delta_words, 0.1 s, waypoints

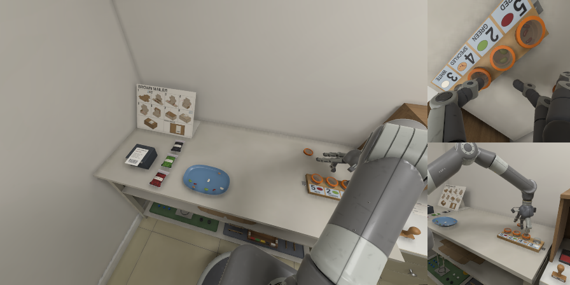R 654 697 423, -2 100 3, -49 -4 87, 61, tips 0 -43 175, 30 122 159, 0 41 178, -30 124 157. Base. Camera 764, 0 73 68, 100 0 0

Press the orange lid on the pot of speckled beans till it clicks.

R left 2 down 4 tipaway 1 tipleft 1 open 3t500498501i500503498m500500500r500499501 B500500500
